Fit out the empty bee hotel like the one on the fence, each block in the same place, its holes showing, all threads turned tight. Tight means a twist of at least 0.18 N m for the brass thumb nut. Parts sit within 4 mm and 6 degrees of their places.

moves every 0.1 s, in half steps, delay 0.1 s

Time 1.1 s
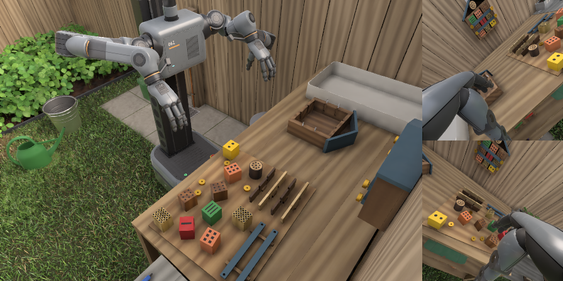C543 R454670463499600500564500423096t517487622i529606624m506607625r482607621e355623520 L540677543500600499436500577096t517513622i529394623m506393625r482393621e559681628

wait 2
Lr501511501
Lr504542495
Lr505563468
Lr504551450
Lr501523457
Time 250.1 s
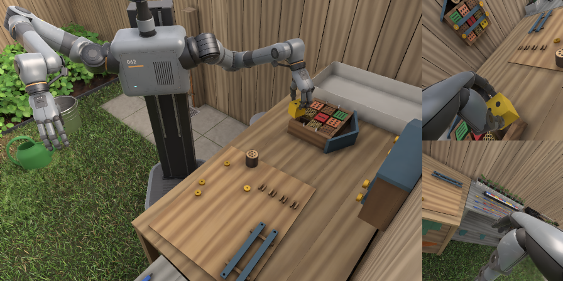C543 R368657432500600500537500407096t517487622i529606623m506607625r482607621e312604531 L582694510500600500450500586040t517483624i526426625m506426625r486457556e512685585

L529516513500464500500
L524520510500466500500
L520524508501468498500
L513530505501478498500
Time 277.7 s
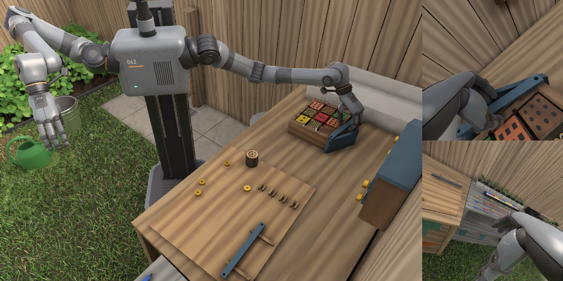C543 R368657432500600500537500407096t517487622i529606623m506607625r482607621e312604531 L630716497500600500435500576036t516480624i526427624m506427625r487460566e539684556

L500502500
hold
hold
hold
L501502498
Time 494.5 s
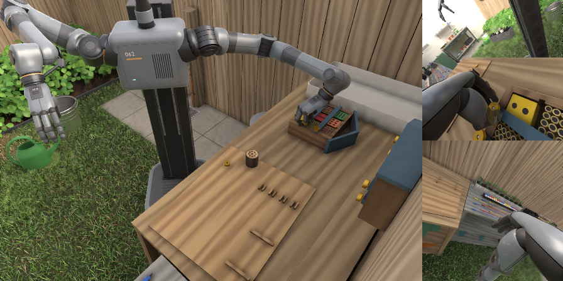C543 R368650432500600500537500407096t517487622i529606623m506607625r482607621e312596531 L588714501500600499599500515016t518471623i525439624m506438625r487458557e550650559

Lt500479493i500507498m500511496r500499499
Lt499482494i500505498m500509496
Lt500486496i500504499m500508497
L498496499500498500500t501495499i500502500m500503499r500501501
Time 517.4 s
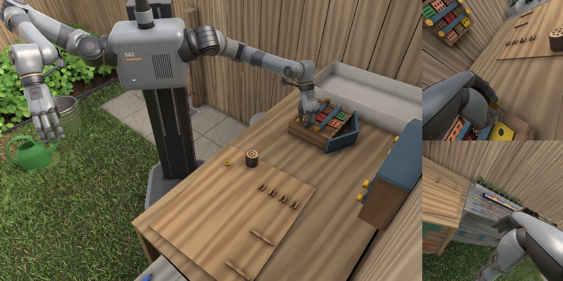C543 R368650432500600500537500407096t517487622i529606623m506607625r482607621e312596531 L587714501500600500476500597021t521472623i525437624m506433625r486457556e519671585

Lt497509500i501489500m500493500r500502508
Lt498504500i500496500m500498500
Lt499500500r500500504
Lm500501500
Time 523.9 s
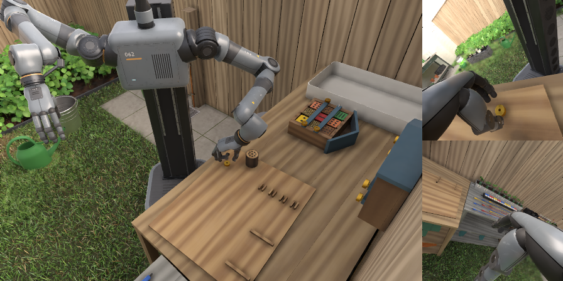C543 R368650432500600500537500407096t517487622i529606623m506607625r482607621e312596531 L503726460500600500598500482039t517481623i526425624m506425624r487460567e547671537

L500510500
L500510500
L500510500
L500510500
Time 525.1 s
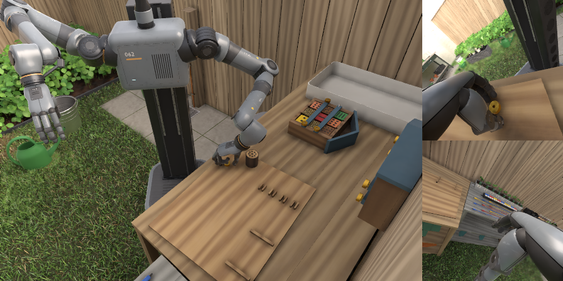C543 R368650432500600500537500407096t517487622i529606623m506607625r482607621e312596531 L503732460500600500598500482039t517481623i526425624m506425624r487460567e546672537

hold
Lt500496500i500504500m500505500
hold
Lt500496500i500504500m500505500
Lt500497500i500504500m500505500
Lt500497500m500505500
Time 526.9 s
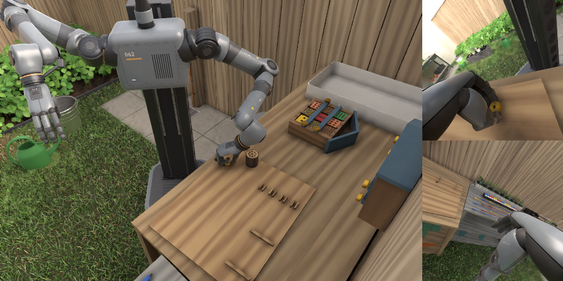C543 R368650432500600500537500407096t517487622i529606623m506607625r482607621e312596531 L503732460500600500598500482017t517471623i525436624m506439624r487460565e546672537

Li499508498r500500497
Lr500500497
Lr500500497
hold
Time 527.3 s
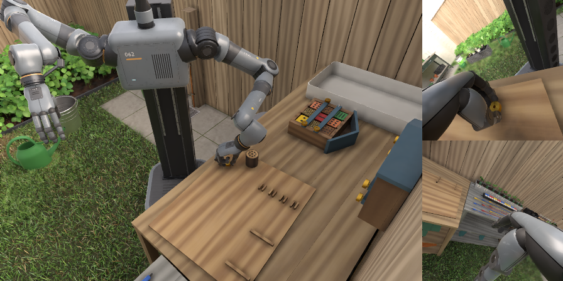C543 R368650432500600500537500407096t517487622i529606623m506607625r482607621e312596531 L503732460500600500598500482017t517472623i525437624m506440624r487460561e546672537

L499490502r500499497
L499476502
L500454500
L500434500r500499499
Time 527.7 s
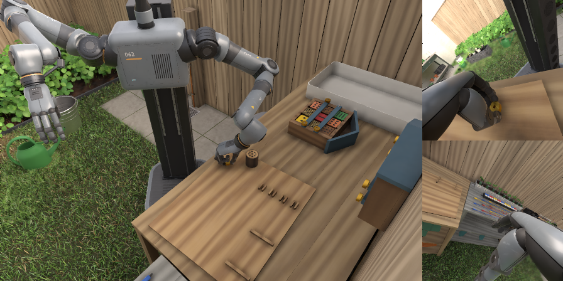C543 R368650432500600500537500407096t517487622i529606623m506607625r482607621e312596531 L503728460500600500598500482017t517472623i525437624m506440624r487459558e547671537

L505422503500496500500
L511422508501488498500
L522430514503478499500
L533448519502470501500
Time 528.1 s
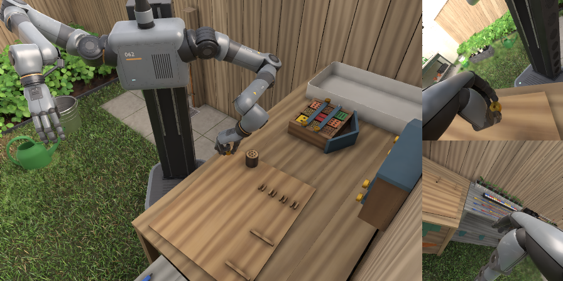C543 R368650431500600500537500407096t517487622i529606623m506607625r482607621e312596531 L504712461501600499599499488017t517472623i525437624m506440624r487458557e550665541

L543466522500466500500
L548480525500464500500
L552490525500464500500
L551496527500464500500
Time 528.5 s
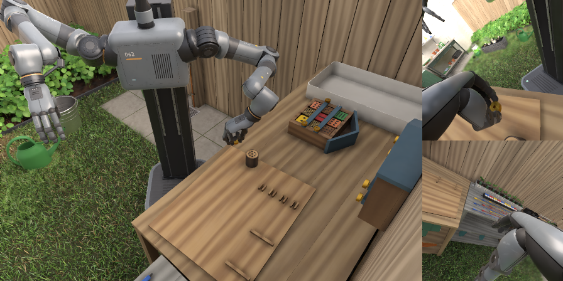C543 R368650432500600500537500407096t517487622i529606623m506607625r482607621e312596531 L514705467500600499599500514017t517472623i525437624m506440624r487458557e547664555

L553500528502464501500
L555500529502464501500
L556500527500464500500
L554500526501464498500
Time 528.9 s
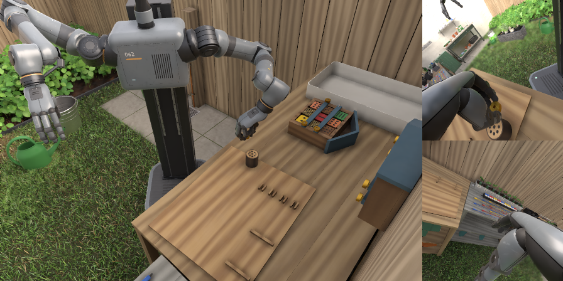C543 R368650432500600500537500407096t517487622i529606623m506607625r482607621e312596531 L526704473500600500591500541017t517472623i525437624m506440624r487458557e540665568

L554502526501466498500
L553502528500466500500
L553500528500464500500
L554500526500464500500
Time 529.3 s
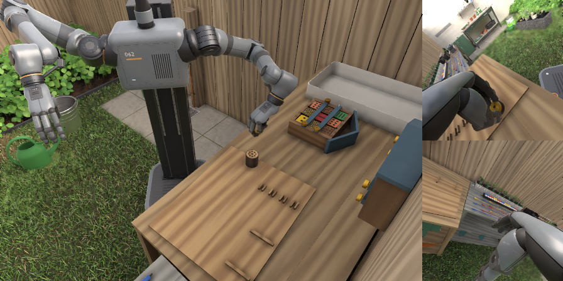C543 R368650432500600500537500407096t517487622i529606623m506607625r482607621e312596531 L536705479500600500580500561017t517472623i525437624m506440624r487458557e535666575

L554500526500464500500
L554500526500464500500
L555500529501464498500t503486497m500506498r500499499
L556500527501464498500
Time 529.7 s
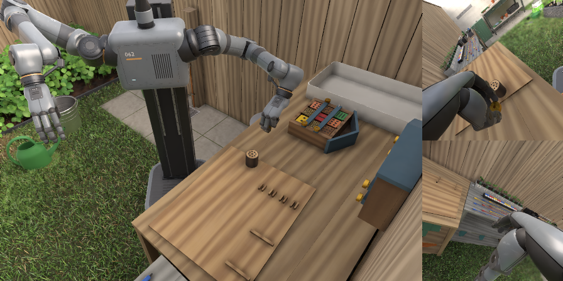C543 R368650432500600500537500407096t517487622i529606623m506607625r482607621e312596531 L550705486500600500557500582017t517472623i525437624m506440624r487458557e527667582

L556500527500464500500e470524509
L554500526500464500500e469530504
L554500526501464498500
L554500526501464498500
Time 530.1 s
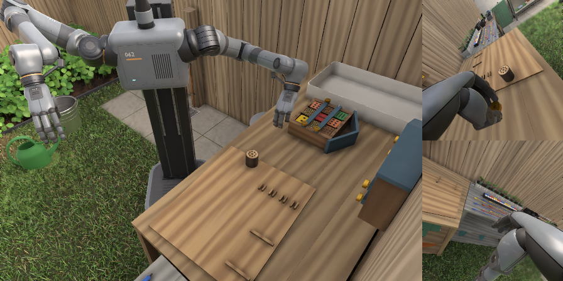C543 R368650432500600500537500407096t517487622i529606623m506607625r482607621e312596531 L562705492500600500533500595017t518471624i525437624m506440624r486457556e521670584

L553500528500466500500
L555500529500464500500t500486496i499508497
L557500530501464498500
L556500527501464498500
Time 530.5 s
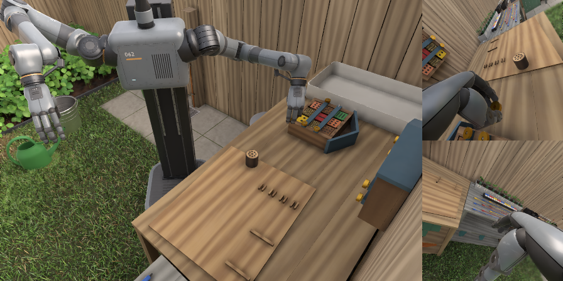C543 R368650432500600500537500407096t517487622i529606623m506607625r482607621e312596531 L574705499500600500506500600017t517471623i525437624m506440624r486457556e518671586

L556500527500464500500
L554500526500464500500
L555500529500464500500
L556500527501464498500
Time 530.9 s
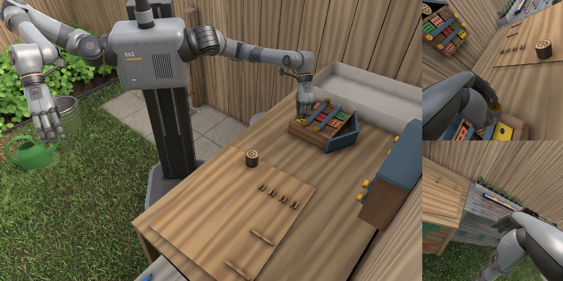C543 R368650432500600500537500407096t517487622i529606623m506607625r482607621e312596531 L586705505500600500479500598017t517471623i525437624m506440624r486457556e517671586

L556500527501464498500
L556500527501464498500
L555498529500464500500
L555500529500464500500
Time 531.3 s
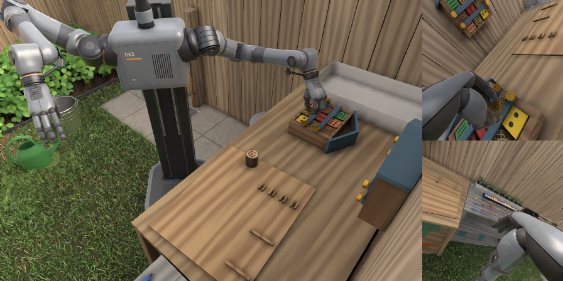C543 R368650432500600500537500407096t517487622i529606623m506607625r482607621e312596531 L598705512500600500453500589017t517471623i525437624m506440624r486457556e518672585

L556500527501464498500
L554500526501464498500
L555500529500464500500
L555498529500464500500
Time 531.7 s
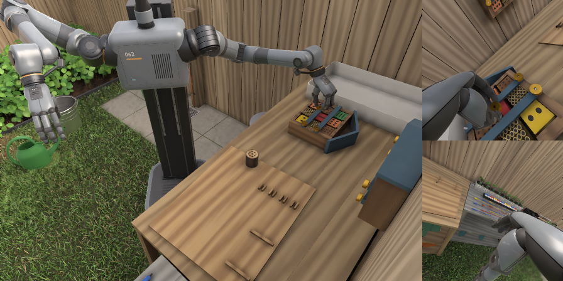C543 R368650432500600500537500407096t517487622i529606623m506607625r482607621e312596531 L608705517500600500434500575017t517471623i525437624m506440624r486457556e520673583

L556498527501464498500
L556500527503464499500
L556500527503464499500
L555502529501464498500
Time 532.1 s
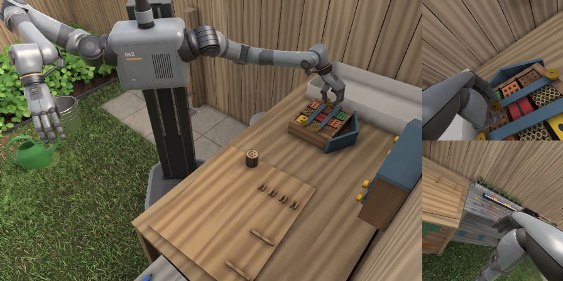C543 R368650432500600500537500407096t517487622i529606623m506607625r482607621e312596531 L622705524500600500414499552017t517471623i525437624m506440624r486457556e525673579

L551506527501464498500
L548510525501466498500
L540514519500472500500
L525520513500478500500
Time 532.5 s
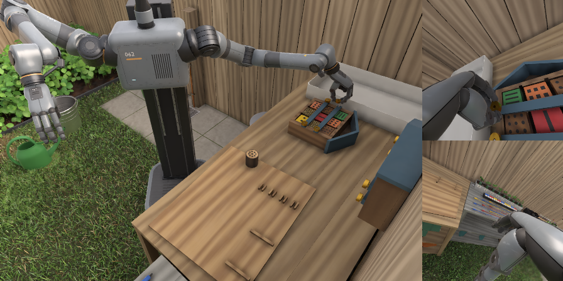C543 R368650432500600500537500407096t517487622i529606623m506607625r482607621e312596531 L632706530500600500404500528017t517471623i525437624m506440624r486457556e530674574

L511516506501486498500
hold
L500500500
hold
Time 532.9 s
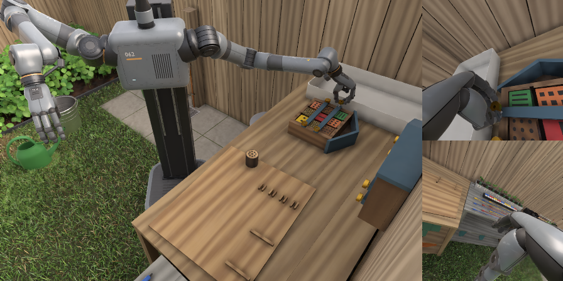C543 R368650432500600500537500407096t517487622i529606623m506607625r482607621e312596531 L635709531500600501402500520017t517471623i525437624m506440624r486457556e530675572

hold
Le499508493
Le495526475
L500498500e495540459
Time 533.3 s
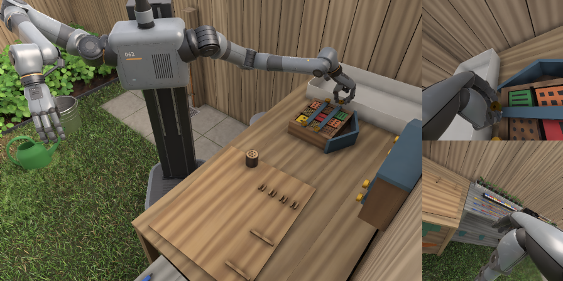C543 R368650432500600500537500407096t517487622i529606623m506607625r482607621e312596531 L635709531500600501402500520017t517471623i525437624m506440624r486457556e529677570

L500498500e494542452
Le496534455
L500500500
hold
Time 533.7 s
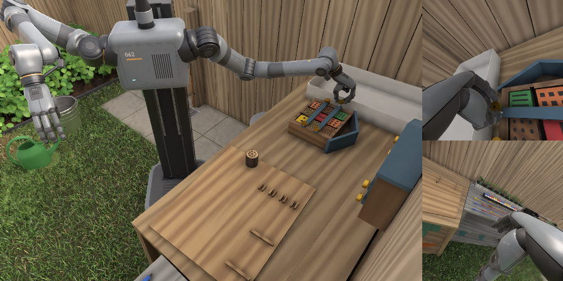C543 R368650431500600500537500407096t517487622i529606623m506607625r482607621e312596531 L635709531500600500402500520017t517471623i525437624m506440624r486457556e529684562

hold
hold
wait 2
L499502502t503486496i499507498m500507497
L496504503
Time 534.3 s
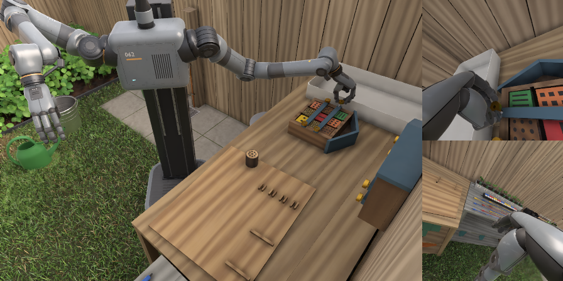C543 R368650432500600500537500407096t517487622i529606623m506607625r482607621e312596531 L635709531500600501402500520017t517471623i525437624m506440624r486457556e529684562

L496504503
L496504503
L497506501
L497508501
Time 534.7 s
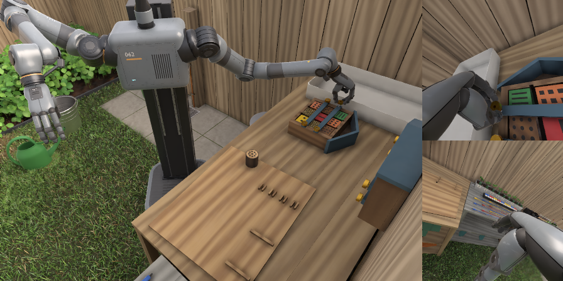C543 R368650432500600500537500407096t517487622i529606623m506607625r482607621e312596531 L634710532500600501402500520017t518471623i525437624m506440624r486457556e528684562

L500510500498500499500
L500510500t500486496
L500510500
L500506500
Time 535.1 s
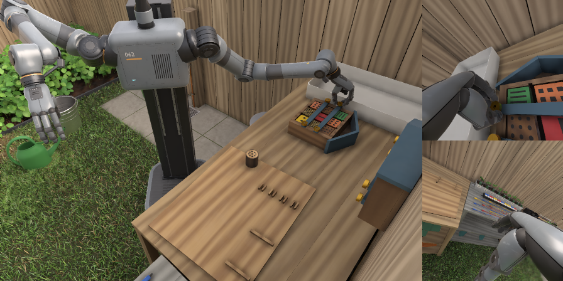C543 R368650432500600500537500407096t517487622i529606623m506607625r482607621e312596531 L634712532500600500402500520016t518471623i525437624m506440624r486457556e527685562

L500504500
hold
hold
L498502499500512500500t502480493i499511497m500510495
L498502499500526500500t502477492i499513496m500511495
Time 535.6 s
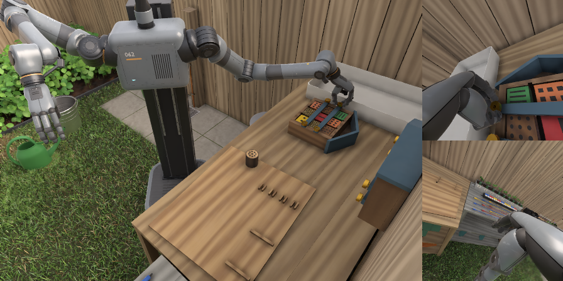C543 R368650432500600500537500407096t517487622i529606623m506607625r482607621e312596531 L634713532500600500403500523016t517471623i525436624m506440624r486457556e527685562

L498502499500554500500
L498502499500580500500m500511495
L498502499500592500500e539452511
L498502499499594502500
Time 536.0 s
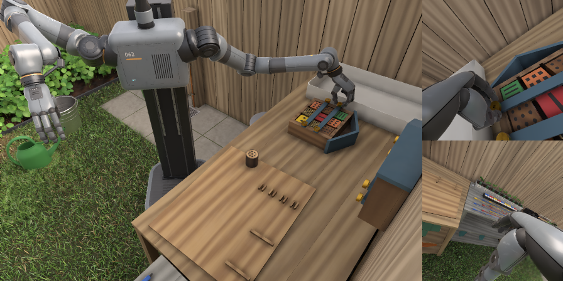C543 R368650432500600500537500407096t517487622i529606623m506607625r482607621e312596531 L634713532501600501427500568016t517470623i525436624m506440624r486457556e532677566

L497502501499594502500
L497500501500590500500
L497500501500572500500
L497500501500554500500
